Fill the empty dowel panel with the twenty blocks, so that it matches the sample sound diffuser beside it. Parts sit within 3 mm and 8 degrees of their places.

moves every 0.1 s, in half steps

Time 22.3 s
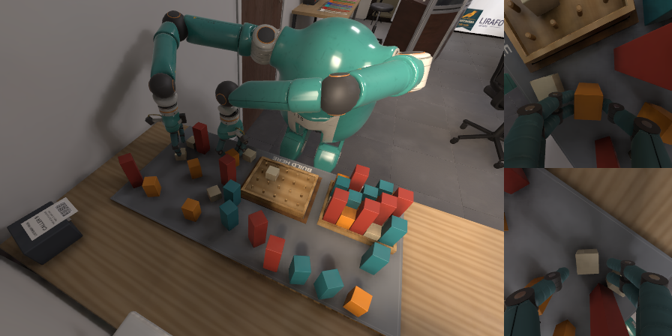C547 R433640410500600500484500599054t500464645i512535646m488535646e431564483 L482641402500600500421500438035t500526646i512475647m488475647e549564372

Lt500481493i500512496m500512496
L500498500t500481493i500513496m500514496
L500494500i500515496m500515496
L502478500
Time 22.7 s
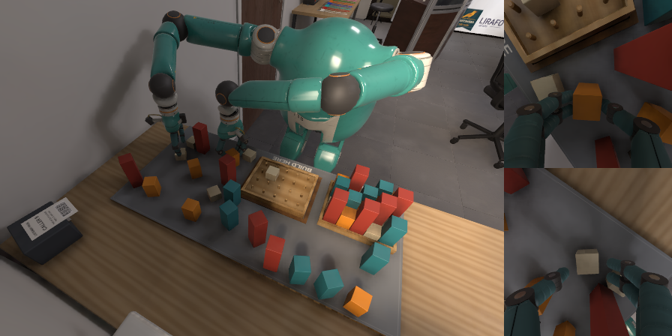C547 R433640410500600500484500599054t500464645i512535646m488535646e431564483 L482640402500600500421500438033t500524645i512474647m488474647e549564372

L509462498500496500500
L532444495500486500500
L555432494500476500500
L574438490500470500500e557434457
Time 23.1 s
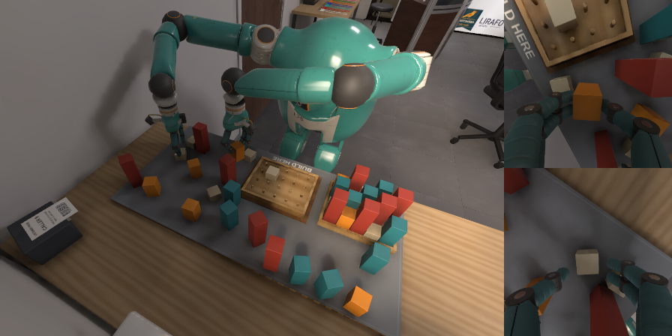C547 R433640410500600500484500599054t500464645i512535646m488535646e431564483 L489629401500600500428499431033t500524645i512474647m488474647e554555367

L587454489500464498500e563444455
L590470490500462498500e566460453
L586484491500464498500e562470463
L568500491500470500500e549478472
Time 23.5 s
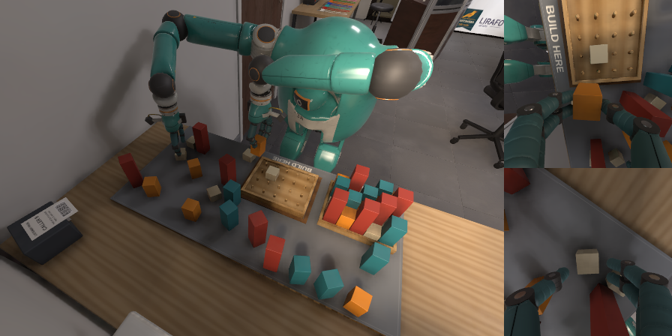C547 R433640410500600500484500599054t500464645i512535646m488535646e431563483 L507621399500600499449499414033t500524645i512474647m488474647e568545358

L548516494500480498500
L523518497500490498500
L507520497
L500516500
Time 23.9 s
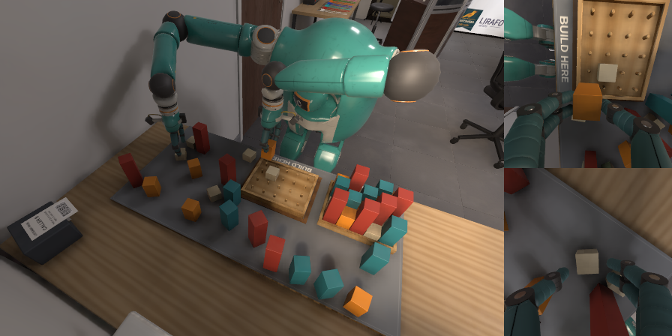C547 R433640410500600500484500599054t500464645i512535646m488535646e431564483 L514625398500600500457500409033t500524645i512474647m488474647e572545355

L498510500
hold
hold
hold
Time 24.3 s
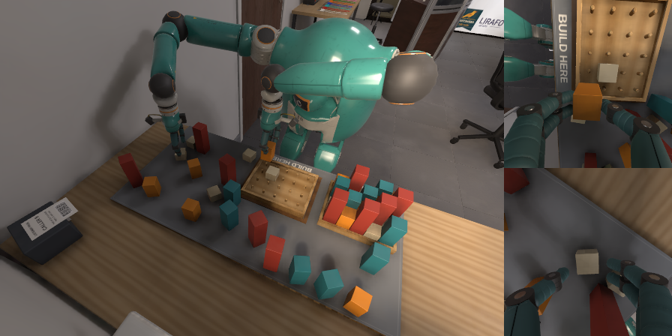C547 R433640410500600500484500599054t500464645i512535646m488535646e431564483 L514626398501600500457500410033t500524645i512474647m488474647e572546355

L498510500502500498500
L496518499505500497500
L496520499
L498518500
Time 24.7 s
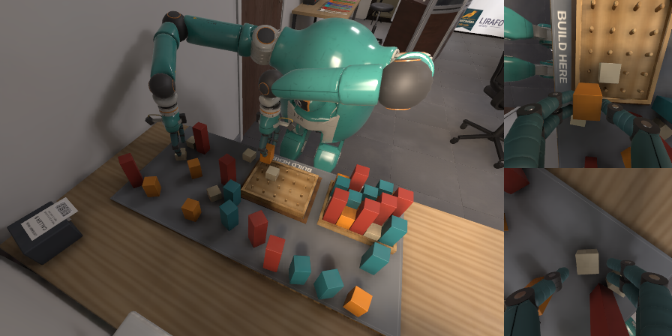C547 R433640410500600500484500599054t500464645i512535646m488535646e431564483 L513630398502600502457503410033t500524645i512474647m488475647e571549355

L500518500
L500518500
L500518500
L500518500
